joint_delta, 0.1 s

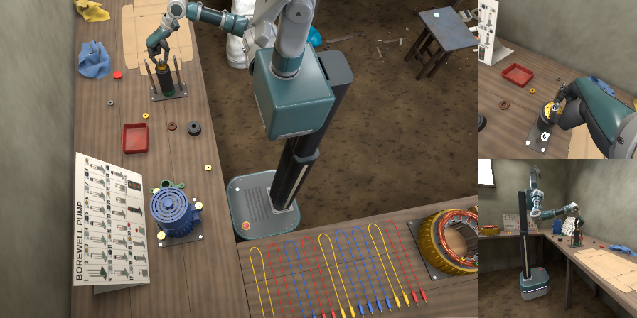R joints -22 47 40 103 79 -74 -8, 390 -446 1004, 0 35 -94, 100 -1 -1, 8, tips 15 31 124, 16 62 125, 7 45 63, -10 43 56, -22 42 50. Torso joints 814. Base. Camera 309 526 2036, -12 -42 -90, -98 22 3

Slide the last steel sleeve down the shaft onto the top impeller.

R500500500500500500500506t500494500i500507500m500500502r500499501l500499501 B500500500
